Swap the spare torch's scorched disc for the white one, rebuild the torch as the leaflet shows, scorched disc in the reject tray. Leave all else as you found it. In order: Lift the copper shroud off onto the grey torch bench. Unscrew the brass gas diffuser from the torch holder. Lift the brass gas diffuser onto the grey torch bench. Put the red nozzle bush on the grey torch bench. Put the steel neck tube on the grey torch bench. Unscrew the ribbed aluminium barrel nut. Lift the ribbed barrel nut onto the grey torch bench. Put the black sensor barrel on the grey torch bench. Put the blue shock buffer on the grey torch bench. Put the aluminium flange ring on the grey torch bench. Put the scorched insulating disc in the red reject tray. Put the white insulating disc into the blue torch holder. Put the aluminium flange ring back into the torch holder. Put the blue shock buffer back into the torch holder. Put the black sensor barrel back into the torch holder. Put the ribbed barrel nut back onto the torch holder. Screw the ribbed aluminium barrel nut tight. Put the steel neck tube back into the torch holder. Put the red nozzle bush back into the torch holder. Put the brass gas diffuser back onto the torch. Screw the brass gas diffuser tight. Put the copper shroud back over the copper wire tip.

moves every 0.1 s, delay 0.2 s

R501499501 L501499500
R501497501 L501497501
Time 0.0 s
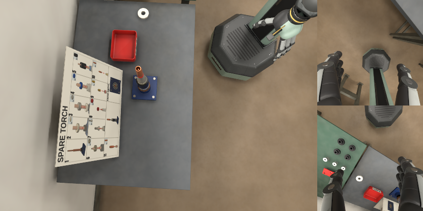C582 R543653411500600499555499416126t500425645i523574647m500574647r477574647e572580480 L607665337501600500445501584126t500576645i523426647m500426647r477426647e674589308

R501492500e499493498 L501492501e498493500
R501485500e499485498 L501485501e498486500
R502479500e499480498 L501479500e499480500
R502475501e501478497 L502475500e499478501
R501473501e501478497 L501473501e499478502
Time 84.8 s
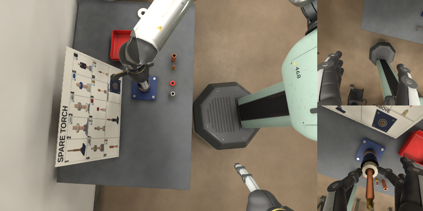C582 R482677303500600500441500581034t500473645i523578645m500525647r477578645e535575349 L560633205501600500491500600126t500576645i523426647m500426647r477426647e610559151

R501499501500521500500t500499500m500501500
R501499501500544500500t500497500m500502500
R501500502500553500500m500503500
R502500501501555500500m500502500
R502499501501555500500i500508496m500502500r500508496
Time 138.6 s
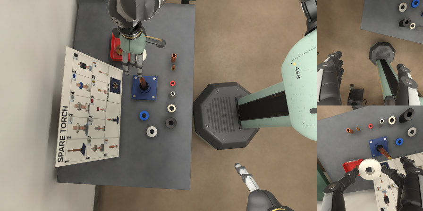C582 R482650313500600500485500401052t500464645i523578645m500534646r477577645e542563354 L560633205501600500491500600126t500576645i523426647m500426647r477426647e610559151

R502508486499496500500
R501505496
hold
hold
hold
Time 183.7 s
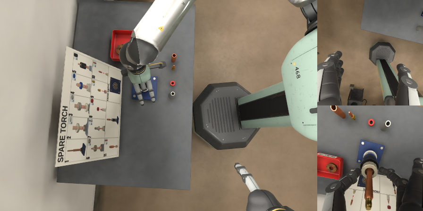C582 R482677302500600500545500411043t500469645i523601631m500529646r477600632e534577350 L560633205501600500491500600126t500576645i523426647m500426647r477426647e610559151

R501499501499446500500i500501499
R501500501499447500500e500501499
R501499501500447500500e499503499
R501500502500446500500i500501499e499502498
R501499501499445500500i500502498e499502499
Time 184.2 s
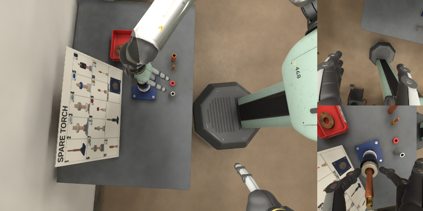C582 R483677302500600500600500493044t500469645i523601630m500530647r477599632e534577350 L560633205501600500491500600126t500576645i523426647m500426647r477426647e610559151

R501499501499446500500e499502499
R500499502500447500500e499501498
R501499501500446500500e499501497
R501499501500446500500e500500497
R501499501499445500500e499502498
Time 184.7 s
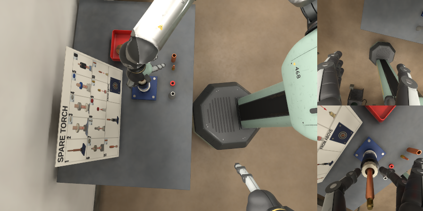C582 R482677303500600500557500582044t500469645i523601631m500530647r477600632e534577350 L560633205501600500491500600126t500576645i523426647m500426647r477426647e610559151

R501499501499446499500e498504499
R500499501500446500500t500501500i500502498m500498500r500503497
R500499501500445500500t500504500m500495500e501495494
R501499500499450500500m500495500
R501500500499470500500t500504500i500502498m500495500
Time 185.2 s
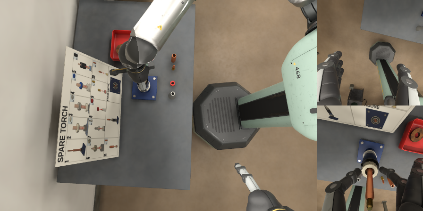C582 R482677303500600500458500591043t500469645i523601631m500529647r477599632e535576349 L560633205501600500491500600126t500576645i523426647m500426647r477426647e610559151

R501500501500489500500t500504500m500498500
R501499502t500502500m500496499
Rt500504499i500499500m500491497r500501499
Rt500506499i500496503m500489497r500497502
Rt500507498i500494505r500494504
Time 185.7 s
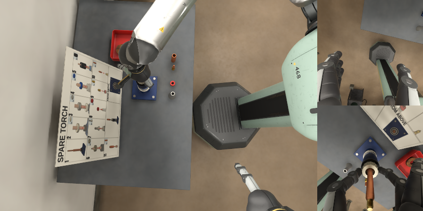C582 R482677303500600500427500568036t500472645i523600632m500525647r477599632e535574348 L560633205501600500491500600126t500576645i523426647m500426647r477426647e610559151

R501499501500504500500t500508498i500495504m500488497r500495504
R501499501500523500500t500511497i500497502m500485496r500497502
R502499501500544500500t500511497i500497502m500484495
R502499501500553501500t500512497r500499501
R502499501501555501500i500497502m500484495r500497502
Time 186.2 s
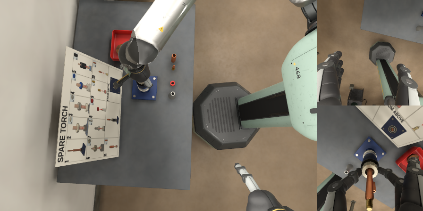C582 R482677303500600500445500583034t500473645i523591639m500524646r477590639e534577350 L560633205501600500491500600126t500576645i523426647m500426647r477426647e610559151

R502499501500555500500i500497502r500496502
R502499501500555500500r500498501
R502499500501554500500t500511497r500498501e498508500
R502499500501553500500r500496502e499502497
R502499500500554500500e500499497
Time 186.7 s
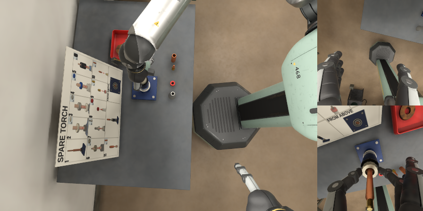C582 R482677303500600500544500590033t500473645i523588641m500524646r477587641e533583353 L560633205501600500491500600126t500576645i523426647m500426647r477426647e610559151

R502499500500555501500e500500499
R502499500501554501500r500497501e499501497
R501499500500554500500e498503497
R501499500500554500500r500497501e499501497
R501499500500555500500r500497501e499502497
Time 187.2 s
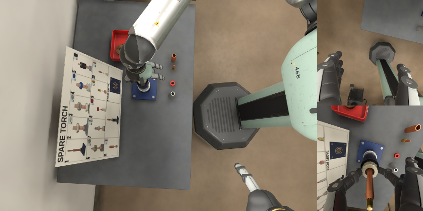C582 R483677303500600500600500509033t500473645i523587641m500524646r477582644e532583353 L560633205501600500491500600126t500576645i523426647m500426647r477426647e610559151

R501499500500554500500e500500497
R501499500500555500500
R501499500501555501500e499502497
R501499500501555501500e500497496
R501499500500554500500e499500497
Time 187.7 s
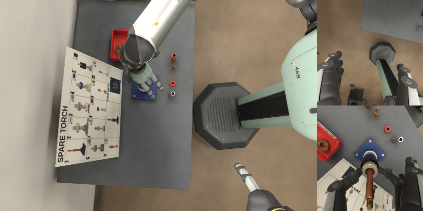C582 R483677303500600500557500418033t500473645i523587641m500524646r477578645e532584353 L560633205501600500491500600126t500576645i523426647m500426647r477426647e610559151

R500499500500554500500e499502498
R500499500500553500500e499503498
R501499500500554501500e499500496
R501499501501555501500e500500498
R500499501500555500500e499500497
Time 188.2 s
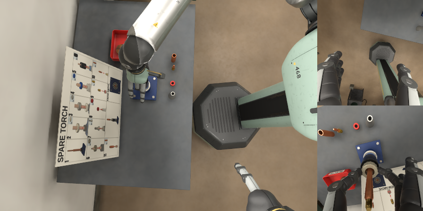C582 R482677302500600500459500409033t500473645i523587641m500524646r477578645e532583352 L560633205501600500491500600126t500576645i523426647m500426647r477426647e610559151

R500499501500555500500e499503499
R501499501501553501500t500509498m500488497e499502498
R501499501501555501500t500503499m500496499
R501499501500550500500t500499500m500501500e498508501
R501499501499532500500
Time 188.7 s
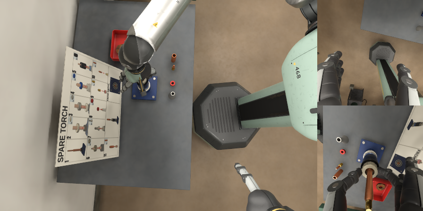C582 R482677303500600501401500488034t500473645i523587641m500524647r477578645e532585353 L560633205501600500491500600126t500576645i523426647m500426647r477426647e610559151

R501499501500508500500t500499500
R501500501500479500500t500499500m500501500
R501499501500456500500t500497500m500503500
R502499501500447500500t500497500e502489493
R502499500499445500500
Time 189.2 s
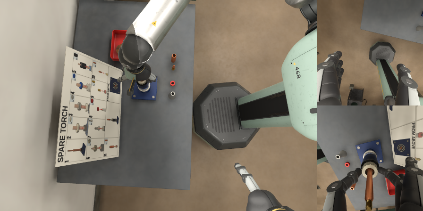C582 R482677303500600500400500504038t500471645i523587641m500526647r477578645e532584353 L560633205501600500491500600126t500576645i523426647m500426647r477426647e610559151

R501499500499446500500t500499500i500506496m500502500r500509495e503487492
R501500501500446500500i500508494r500516491
R501499501500447500500i500511492r500517490
R502499500500447499500i500508494e500499497
R502499501500446499500i500508494r500509493e498505499
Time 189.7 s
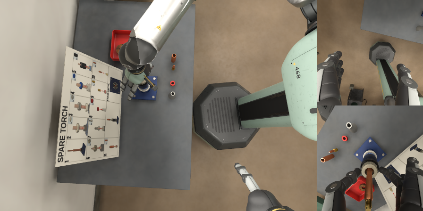C582 R482677302500600500447500415043t500468645i523592638m500529647r477589639e534577350 L560633205501600500491500600126t500576645i523426647m500426647r477426647e610559151

R501500502499446500500r500507494
R501500501499446500500i500504496r500506495e500499498
R502499501500446500500e499503499
R502499501500446500500i500504496
R501499501500446500500i500503498e500500499
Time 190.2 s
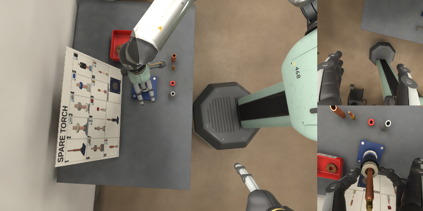C582 R482677302500600500545500411044t500468645i523599632m500529647r477601630e534578350 L560633205501600500491500600126t500576645i523426647m500426647r477426647e610559151

R501498501499447500500e498503499
R501500502500447499500i500504496e499503499
R501500502500446500500i500502498e499502498
R501499501499446500500e499502499
R501499501499446500500e499500497
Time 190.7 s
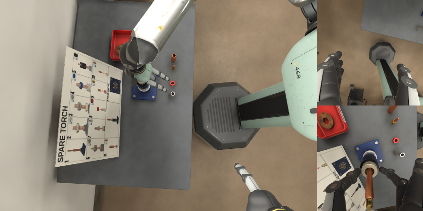C582 R483677303500600500600500494044t500468645i523602630m500529647r477602629e534577350 L560633205501600500491500600126t500576645i523426647m500426647r477426647e610559151

R501499501500446500500e499501498
R501499501500447500500
R501499501500446500500e499502498
R500499501499446500500e498506500
R500500502499445499500e499503499
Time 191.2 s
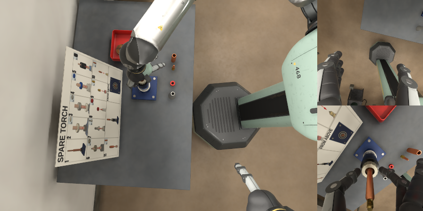C582 R483677303500600500557500582044t500468645i523603629m500529647r477602629e534577350 L560633205501600500491500600126t500576645i523426647m500426647r477426647e610559151

R501499501500446500500e499501497
R501499500500446500500t500502500m500498500
R501499500499446500500t500505500m500495500
R501499500499449500500
R501500501500468500500t500505500m500494500
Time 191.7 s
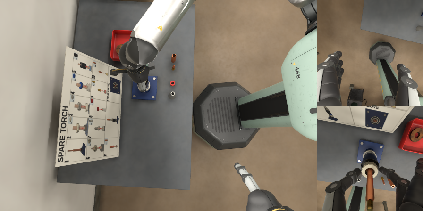C582 R482677303500600500459500591042t500469645i523603629m500529647r477602629e535575349 L560633205501600500491500600126t500576645i523426647m500426647r477426647e610559151

R501499501500489500500t500501500m500499500
Rt500504499i500499501m500493498r500499501
Rt500508498i500494505m500487496r500496503
Rt500511496m500482494r500494505
Ri500494505m500484495r500494505
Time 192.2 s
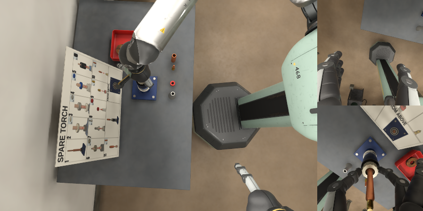C582 R482677303500600500427500568036t500472645i523602629m500525647r477602630e535573348 L560633205501600500491500600126t500576645i523426647m500426647r477426647e610559151

R501499501500504500500t500512497i500494505m500483495r500494505
R501499501500523500500i500494505r500493505
R501499501500544500500i500493505r500493504
R502499502500554500500i500493504r500493504
R502499502500554501500i500496502r500493504
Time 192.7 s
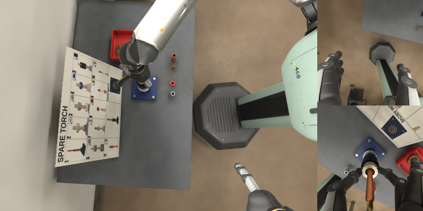C582 R482677303500600500445500584034t500473645i523593637m500524647r477593637e535576349 L560633205501600500491500600126t500576645i523426647m500426647r477426647e610559151

R502499501501554501500i500495503r500494503
R502499501501554500500i500493504r500495503
R502499501500554500500r500495503
R502499500500554500500e498506500
R502499500500555500500r500495503e499502498
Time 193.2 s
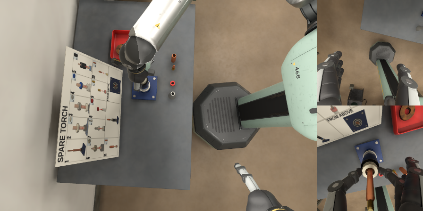C582 R482677303500600500543500590034t500473645i523584643m500524647r477584642e533583353 L560633205501600500491500600126t500576645i523426647m500426647r477426647e610559151

R502499500501555500500e500499497
R502499500501555500500
R502499500500554501500e499501498
R502499500500554501500e500499498
R502499500500555500500e500499497
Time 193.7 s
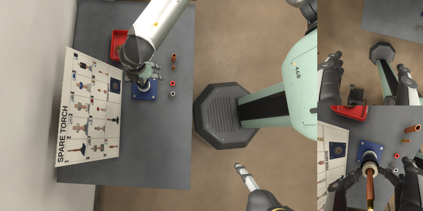C582 R482677303500600500600500508034t500473645i523581644m500524647r477578645e532584353 L560633205501600500491500600126t500576645i523426647m500426647r477426647e610559151

R501499499500554500500e499502497
R501499499500555500500e498503496
R501499500500554500500e499500496
R501499500500553500500e499501497
R500499500501553501500e499501496
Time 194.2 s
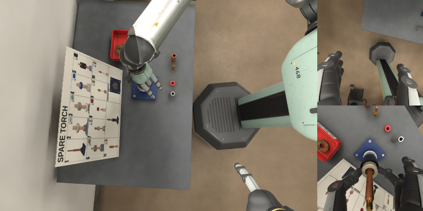C582 R483677303500600500557500418033t500473645i523581644m500524647r477578645e532583353 L560633205501600500491500600126t500576645i523426647m500426647r477426647e610559151

R500499500501555501500e499502497
R500499500500555501500e500500498
R500499500500554500500e500501498
R500499501500554500500e499501498
R500499501500554501500e499502499
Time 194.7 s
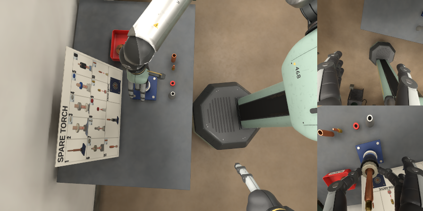C582 R482677302500600500459500409034t500473645i523581644m500524647r477578645e532584352 L560633205501600500491500600126t500576645i523426647m500426647r477426647e610560151

R501499501501554501500e499502498
R501499501500555500500t500509497i500499500m500488496
R501499501500554500500t500503499m500496499e498509502
R501499501500550500500t500499500i500501500m500501500e499505500
R501499501500531500500i500501500
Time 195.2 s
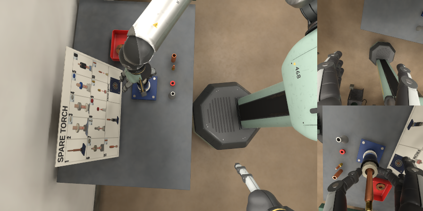C582 R482678303500600500401500489034t500473645i523580644m500524647r477578645e532586353 L560633205501600500491500600126t500576645i523426647m500426647r477426647e610559151

R501499501500508500500t500499500
R501499501500479500500t500499500m500501500e501491494
R501499501500456500500t500497500m500503500
R501499501500446500500t500496500m500504500
R502500500499445500500i500501499r500502499
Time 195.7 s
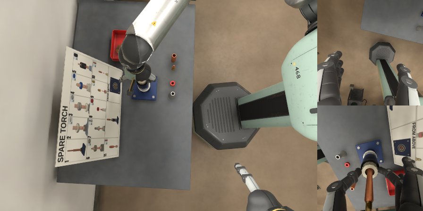C582 R482677303500600500400500503038t500470645i523581644m500526647r477578645e532583352 L560633205501600500491500600126t500576645i523426647m500426647r477426647e610559151

R502500500499447500500t500499500i500508495r500509495
R501499501500446500500i500512492r500515491e503488492
R501499501500445500500t500501500i500516490r500516490
R502499501500446500500i500513491r500515490e500499497
R502499501500446499500i500510493r500511492
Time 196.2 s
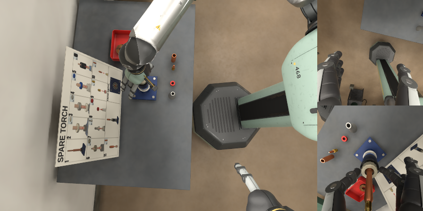C582 R482677302500600500446500416044t500468645i523589639m500530647r477588640e534577350 L560633205501600500491500600126t500576645i523426647m500426647r477426647e610559151

R501499501499447499500e499502498
R501499501499445500500i500503497r500504497e498505500
R502500502500445500500i500502498
R502500501500445500500r500501499e499502498
R501499500499446500500i500501499e499503500
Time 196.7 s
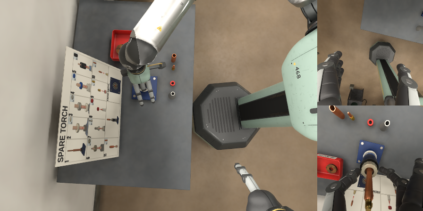C582 R482677302500600500545500411044t500468645i523601630m500530647r477602630e534577350 L560633205501600500491500600126t500576645i523426647m500426647r477426647e610559151

R501499501499446500500e500499498
R501499502500445500500r500503498e499501498
R501499502500445500500
R501500502500446500500r500503497e499501498
R501499501500446500500r500501499e499503499
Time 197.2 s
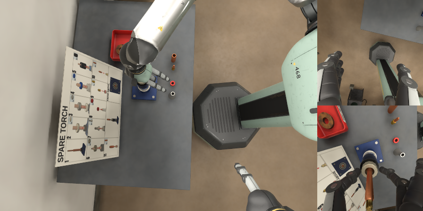C582 R483677303500600500600500493044t500468645i523602629m500530647r477601631e534577350 L560633205501600500491500600126t500576645i523426647m500426647r477426647e610559151

R501499501499445499500e499503499
R501499501499447499500e499502499
R501499501500446500500e499502499
R501499501500446500500
R501500501499446500500e500500498
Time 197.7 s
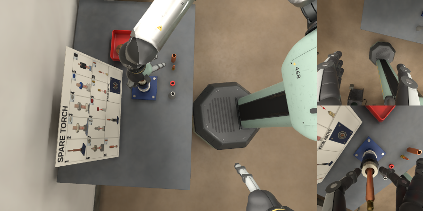C582 R483677303500600500557500582044t500468645i523602629m500530647r477603629e534578350 L560633205501600500491500600126t500576645i523426647m500426647r477426647e610559151

R500499501499446500500e499503500
R500499501499445500500t500502500m500498500e499503499
R500499500500445500500t500506500m500494500
R501500501500450500500
R501499501500469500500t500506500m500494500
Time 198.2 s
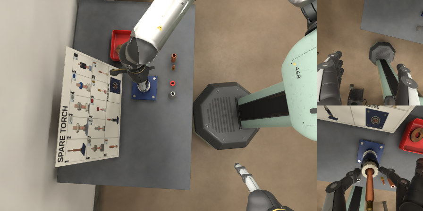C582 R482678303500600500458500591043t500469645i523602629m500529647r477603629e534576349 L560633205501600500491500600126t500576645i523426647m500426647r477426647e610560151

R501499501500489500500t500501499m500498499
Rt500505498i500499501m500492497r500498502
Rt500509497i500494505m500486495r500494505
Rt500512496m500482494
Rt500512497i500494505m500484495r500494505
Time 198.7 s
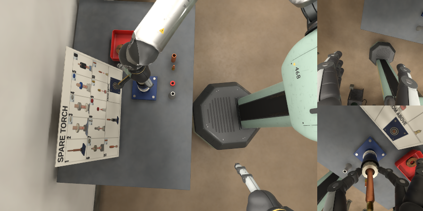C582 R482678303500600500427500568035t500472645i523602630m500525646r477602630e535575348 L560633205501600500491500600126t500576645i523426647m500426647r477426647e610559151

Ri500494505r500494505
Ri500493505r500494505
R502498501i500493505r500493505
Ri500493504
Ri500493504
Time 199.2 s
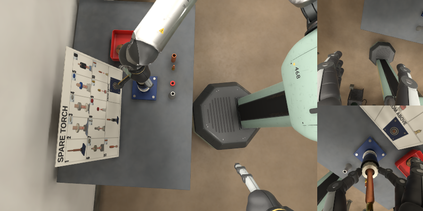C582 R482678303500600500427500569034t500473645i523592637m500524646r477593637e535575348 L560633205501600500491500600126t500576645i523426647m500426647r477426647e610559151

Ri500493504r500496502
Ri500493504r500496502
Ri500494503r500496502
R502498502500511500500t500516495m500476491r500496502
R502498502500532500500t500519494m500472489r500496502
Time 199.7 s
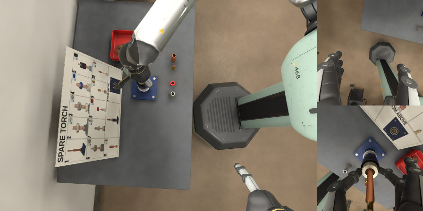C582 R482678303500600500427500569034t500473645i523582643m500524646r477586642e535575348 L560633205501600500491500600126t500576645i523426647m500426647r477426647e610560151

R502498501500546500500t500519493i500498501m500471488r500496502
R502498501500552500500t500519493r500496502
R502498501500551501500
R503498501500551501500
R503498501500552500500r500498501
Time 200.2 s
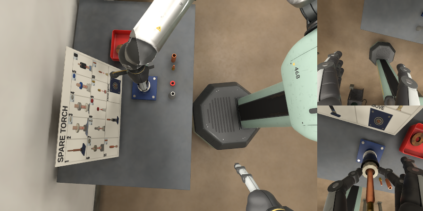C582 R482678303500600500489500599033t500474645i523578645m500524646r477581644e533580351 L560633205501600500491500600126t500576645i523426647m500426647r477426647e610560151

R503498501500550500500e497508500
R503498500500550500500e499502499
R503498500500552500500e499501497
R503498500500552500500e499501497
R503498499501551500500e499502497
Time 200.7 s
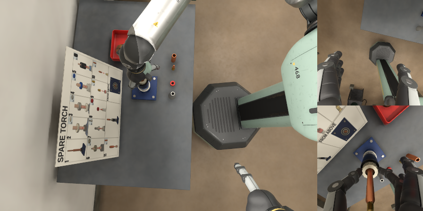C582 R482678303500600500582500558033t500474645i523578645m500524646r477579645e533584353 L560633205501600500491500600126t500576645i523426647m500426647r477426647e610559151

R502498499500550500500e499501497
R502498499500552500500e500498496
R502498499500551501500
R501498499500550501500e499501497
R501498499500551500500
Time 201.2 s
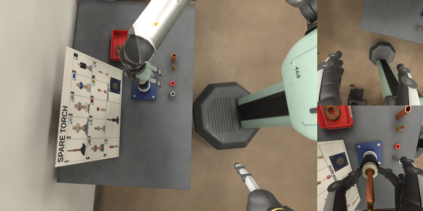C582 R483678303500600500597500474033t500473645i523578645m500523646r477578645e532584353 L560633205501600500491500600126t500576645i523426647m500426647r477426647e610559151

R501497499500552500500e499499495
R501498499500551500500
R500498499500550501500e500499497
R500498500500550501500e500498496
R500498500501551500500e500499496
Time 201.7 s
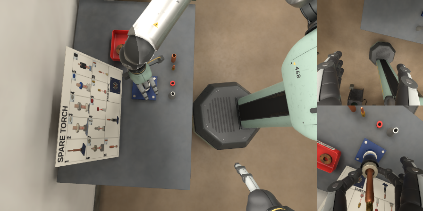C582 R483678303500600500533500406033t500473645i523578645m500523646r477578645e532584353 L560633205501600500491500600126t500576645i523426647m500426647r477426647e610559151

R500498500500547500500
R500498500500538501500e499503499
R500498501500532501500e500496496
R501497501500530500500
R500497501500531500500e499502498
